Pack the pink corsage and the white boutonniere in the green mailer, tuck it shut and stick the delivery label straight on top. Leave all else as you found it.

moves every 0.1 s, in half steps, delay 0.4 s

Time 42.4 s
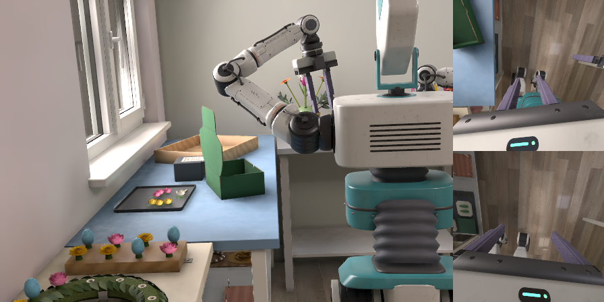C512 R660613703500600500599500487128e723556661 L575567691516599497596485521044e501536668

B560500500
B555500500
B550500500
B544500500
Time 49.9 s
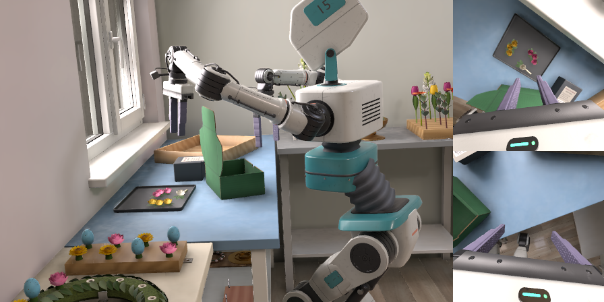C512 R534613797500600500555500584128e596556838 L452587720491600503440492580044e489539653

L453586497493468503500
L453580499493468505500
L455572501495472507500
L467552500497480507500
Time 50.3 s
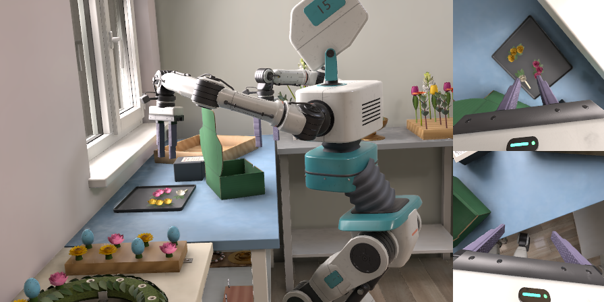C512 R534613797500600500555500584128e596556838 L441607717495599492422501562044e485546660

L480530500499488504500
L490512502
L498502500500498502500
L500498500
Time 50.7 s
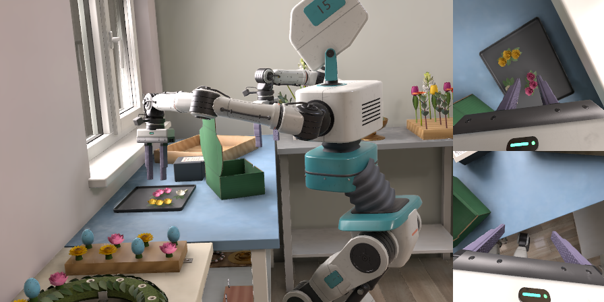C512 R534613797500600500555500584128e596556838 L431625717495599485409502541044e482555669

hold
L500502500500502500500
L505508495
L511516492502504500497
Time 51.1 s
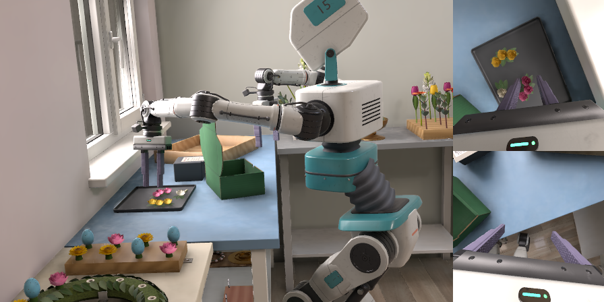C512 R534613797500600500555500584128e596556838 L428629717494599484407500536044e482558672

L509526494502504500496
L504534497
L502532500e498508500
L502524500e498504502
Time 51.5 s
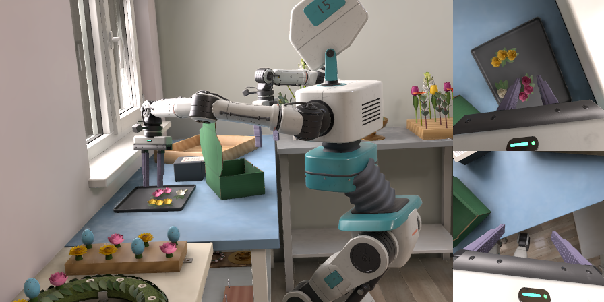C512 R534613797500600500555500584128e596556838 L429630717494599484407500536044e482558671

L500512500502500500497
hold
L500500500500500500497
hold
